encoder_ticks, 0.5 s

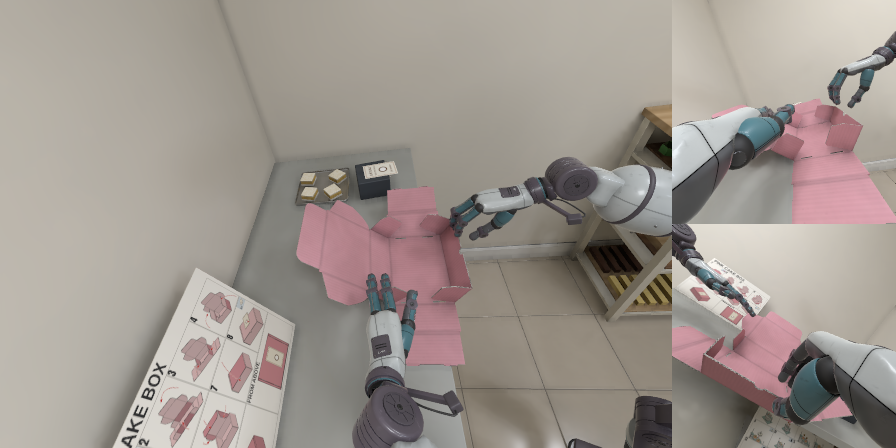R joints 1 22 -1 117 41 -43 -19, 598 -216 896, 45 20 -87, 79 36 49, 28, tips 22 34 154, 30 82 154, 6 82 155. L joints 40 44 -48 90 104 -36 -43, 666 108 881, 4 -51 -86, -61 67 -43, 40, tips 82 -119 98, 37 -173 124, 6 -185 131. Torso joints 562. Base. Camera 532 406 1549, 44 -57 -69, -87 -47 -17
2062,2294,2041,3382,2509,1553,1836,28,22,34,154,30,82,154,6,82,155,2501,2546,1502,3074,3236,1639,1562,40,82,-119,98,37,-173,124,6,-185,131,562,0,0,2048

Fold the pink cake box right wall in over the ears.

2071,2290,2029,3356,2508,1566,1828,22,22,38,153,30,81,154,6,81,154,2501,2546,1502,3073,3237,1638,1561,35,72,-128,92,38,-177,119,6,-189,126,562,0,0,2048
